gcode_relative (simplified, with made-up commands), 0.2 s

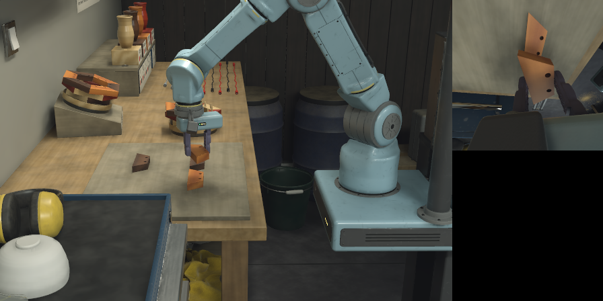R 513 76 110, 0 1 -100, -94 -34 0, 37. Camera 429 1436 603, 0 -94 -34, -100 0 0

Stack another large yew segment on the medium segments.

G91 G1 X-4.4 Y-51.1 Z6.7 A0.2 B0.4 C14.4 S0.0
